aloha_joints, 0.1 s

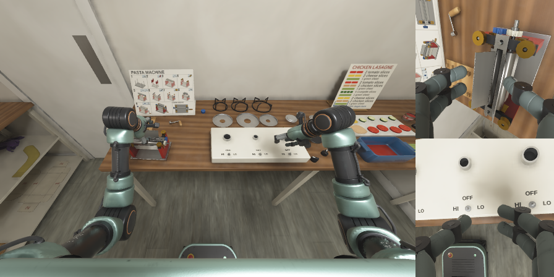R joints 19 34 117 41 -105 110, 527 -329 192, 41 10 -91, 0 -99 -11, 31, tips 0 -25 145, 12 23 146, -12 23 146. L joints 22 8 114 5 -102 4, 589 277 189, 55 4 -83, -83 -2 -55, 44, tips 0 31 146, 12 -29 147, -12 -30 147. Torso joints 773. Base. Head 0 49. Camera 130 0 671, 66 0 -76, 0 -100 0
[0.389, 0.132, 1.987, 0.088, -1.787, 0.064, 0.35, 0.000, 0.031, 0.146, 0.012, -0.029, 0.147, -0.012, -0.030, 0.147, 0.323, 0.596, 2.045, 0.719, -1.837, 1.915, 0.25, 0.000, -0.025, 0.145, 0.012, 0.023, 0.146, -0.012, 0.023, 0.146, 0.773, 0.000, 0.000, 0.000, 0.001, 0.856]

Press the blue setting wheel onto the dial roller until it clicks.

[0.565, -0.013, 1.745, 0.042, -1.871, 0.057, 0.35, 0.000, 0.032, 0.146, 0.012, -0.030, 0.147, -0.012, -0.031, 0.147, 0.322, 0.598, 2.047, 0.722, -1.837, 1.917, 0.25, 0.000, -0.025, 0.145, 0.012, 0.023, 0.146, -0.012, 0.023, 0.146, 0.772, 0.000, 0.000, 0.000, 0.002, 0.855]
